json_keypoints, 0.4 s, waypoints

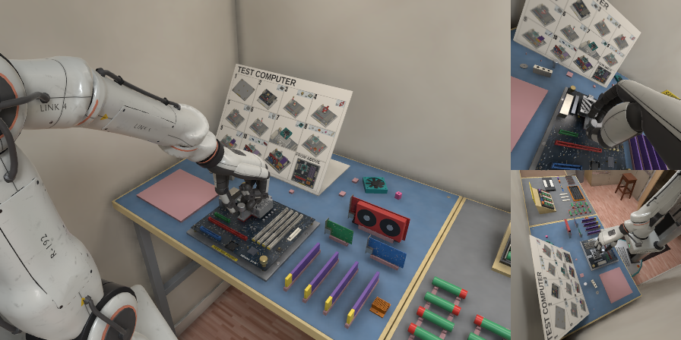R 466 191 76, -1 0 -100, 100 -2 -1, 19, tips 21 46 177, 34 87 178, 8 87 178, -14 57 94, -30 56 85. Base. Camera 65 -424 667, 49 67 -56, 79 -61 -4
{"arm": {"points": [466.6, 191.0, 196.2, 445.9, 191.6, 76.3, 485.2, 190.8, 76.0], "thumb": [21.1, 46.2, 176.9], "index": [34.1, 86.7, 177.9], "middle": [8.5, 86.9, 177.8], "ring": [-13.9, 57.1, 93.8], "little": [-30.0, 55.7, 84.7]}, "base": [0.0, 0.0, 0.000]}

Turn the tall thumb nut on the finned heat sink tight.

{"arm": {"points": [466.8, 191.2, 195.8, 452.6, 192.6, 75.9, 479.5, 190.7, 75.8], "thumb": [21.1, 53.4, 177.0], "index": [34.0, 81.7, 177.9], "middle": [8.5, 81.9, 177.8], "ring": [-13.9, 57.0, 93.6], "little": [-29.9, 55.7, 83.9]}}
